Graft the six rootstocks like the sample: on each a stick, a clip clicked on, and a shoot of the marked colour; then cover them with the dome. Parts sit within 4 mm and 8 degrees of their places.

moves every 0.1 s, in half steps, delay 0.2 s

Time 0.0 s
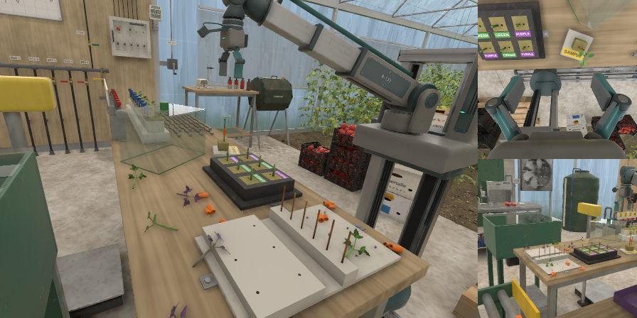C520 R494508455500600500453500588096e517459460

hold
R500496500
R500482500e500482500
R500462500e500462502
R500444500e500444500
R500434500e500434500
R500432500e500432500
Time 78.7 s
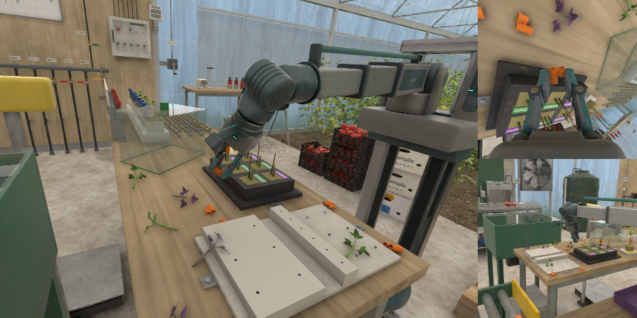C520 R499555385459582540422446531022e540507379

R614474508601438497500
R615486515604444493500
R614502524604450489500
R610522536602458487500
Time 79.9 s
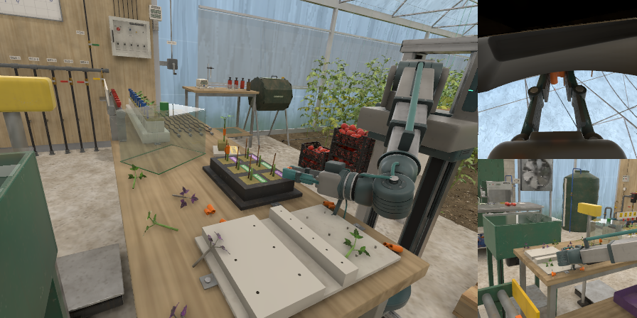C520 R540562397426511567433495426022e595547379

hold
R500502500500500500511
hold
hold
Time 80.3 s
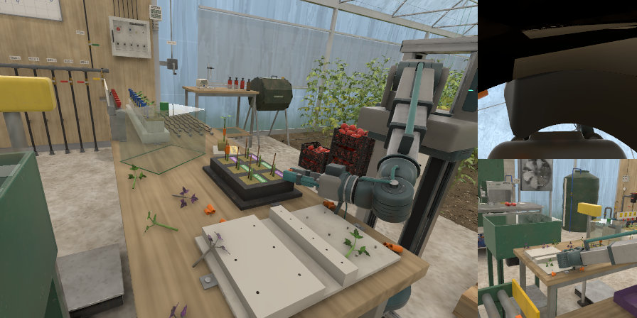C520 R540563397426510566433495426023e595548379

hold
R500498502497500496500
R500494502477500475500
R498490502455500454500
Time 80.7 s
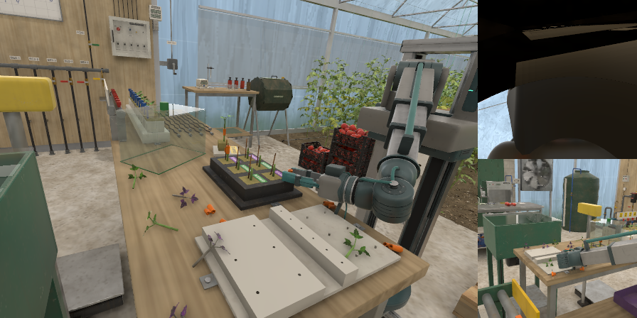C520 R540563397426511566433495426033e595548379

R498488502438500436500
R500488500430500429500
R500492500427500424500
R498492500425502424500
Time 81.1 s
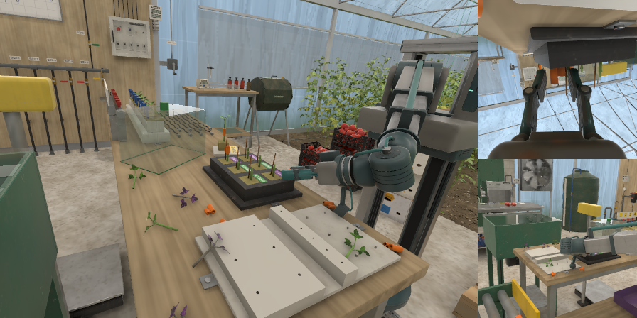C520 R540562398436549559431495428033e590528384

R496492501425502424500
R494492501425502424500
R494490503425502424500
R493490505429502426500
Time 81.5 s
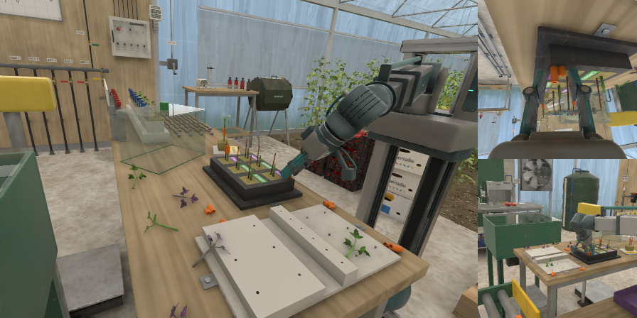C520 R539561398466589531428497430033e575508398

R494490503448500447500
R496494501470500470500
R500498498
R502500498
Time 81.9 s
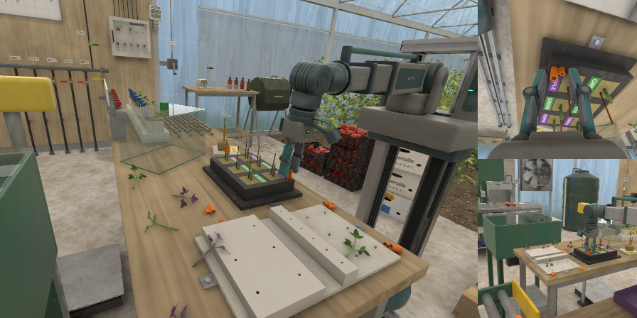C520 R538559399498600502427499431033e559501413

hold
hold
R502510500500504498500
R502520500500508498500
